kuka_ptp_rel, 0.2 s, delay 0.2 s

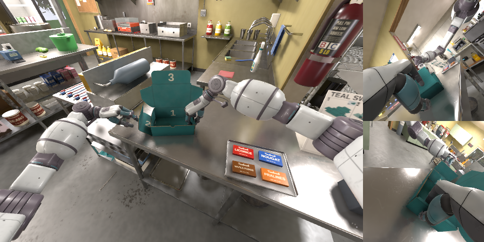R joints 94 38 -74 88 99 -67 -56, 750 -68 46, 10 -3 -99, -12 99 -4, 0, tips 22 49 153, 25 73 153, 9 56 75. L joints 58 39 -20 72 128 -86 -86, 733 267 66, 7 -74 -67, 5 68 -74, 27, tips 21 -25 153, 22 -90 154, 8 -54 93. Torso joints 473. Base. Head 0 42. Camera 200 0 551, 74 0 -67, 0 -100 0

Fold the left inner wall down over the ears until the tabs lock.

R: PTP_REL {A1 0.09, A2 -0.01, A3 0.02, A4 0.03, A5 -0.01, A6 -0.04, A7 0.06}
L: PTP_REL {A1 0.62, A2 0.11, A3 -1.98, A4 4.16, A5 -2.69, A6 3.92, A7 2.94}
L: GRIP(27.0)
